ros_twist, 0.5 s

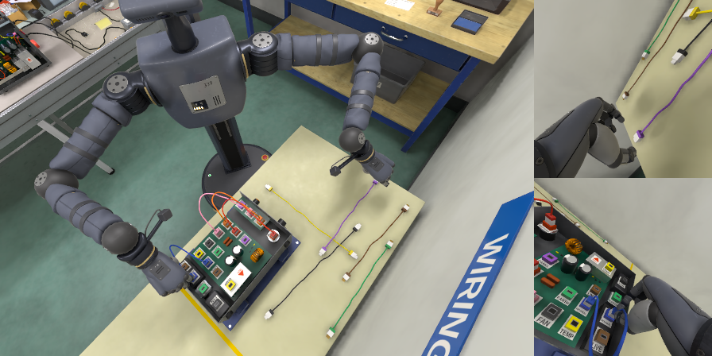R 629 -193 139, 8 2 -100, 86 51 8, 0, tips 16 38 124, 18 54 125, 7 45 63, -10 43 56, -22 42 51. L 500 482 57, -14 36 -92, -91 -42 -3, 32, tips 14 -14 124, 15 -79 126, 6 -43 74, -10 -40 66, -21 -39 59. Base. Camera 762 62 862, -44 6 -90, 30 95 -8

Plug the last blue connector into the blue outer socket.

right_twist: {linear: {x: 0.000, y: 0.000, z: 0.000}, angular: {x: 0.00, y: 0.00, z: 0.00}}
right_gripper: {position: 0.000}
right_thumb: {thumb_x: 0.000, thumb_y: 0.000, thumb_z: 0.000}
right_index: {index_x: 0.000, index_y: 0.000, index_z: 0.000}
right_middle: {middle_x: 0.000, middle_y: 0.000, middle_z: 0.000}
right_ring: {ring_x: 0.000, ring_y: 0.000, ring_z: 0.000}
right_little: {little_x: 0.000, little_y: 0.000, little_z: 0.000}
left_twist: {linear: {x: -0.009, y: 0.042, z: -0.043}, angular: {x: 0.05, y: -0.02, z: 0.15}}
left_gripper: {position: 0.032}
left_thumb: {thumb_x: 0.000, thumb_y: 0.000, thumb_z: 0.000}
left_index: {index_x: 0.000, index_y: 0.000, index_z: 0.000}
left_middle: {middle_x: 0.000, middle_y: 0.000, middle_z: 0.000}
left_ring: {ring_x: 0.000, ring_y: 0.000, ring_z: 0.000}
left_little: {little_x: 0.000, little_y: 0.000, little_z: 0.000}
cmd_vel: {linear: {x: 0.000, y: 0.000}, angular: {z: 0.000}}
